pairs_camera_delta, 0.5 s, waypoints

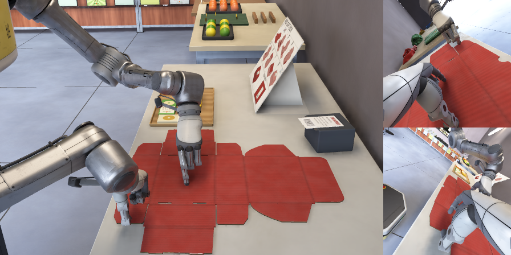R -142 197 1008, 4 86 51, 13 -51 85, 28, tips 15 21 122, 17 81 123, 7 47 81, -11 43 71. L -15 116 1186, 3 91 42, -4 -42 91, 67, tips 9 6 133, 17 -107 135, 7 -47 81, -11 -43 72. Base. Camera 627, -3 -90 -43

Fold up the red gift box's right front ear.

R: position x=+1 y=+15 z=+8 rotation rx=-0.1 ry=+0.2 rz=-0.2 grip=-1 thumb thumb_x=+0 thumb_y=-1 thumb_z=+0 index index_x=+0 index_y=-1 index_z=+0 middle middle_x=+1 middle_y=+0 middle_z=+0 ring ring_x=+0 ring_y=+0 ring_z=+0 | L: position x=+0 y=+12 z=+8 rotation rx=-0.7 ry=+0.0 rz=+0.5 grip=-15 thumb thumb_x=+1 thumb_y=-6 thumb_z=+2 index index_x=+0 index_y=+1 index_z=+0 middle middle_x=+0 middle_y=+0 middle_z=+1 ring ring_x=-1 ring_y=+0 ring_z=+0 | base forward=+0 left=+0 turn_left=+0.0
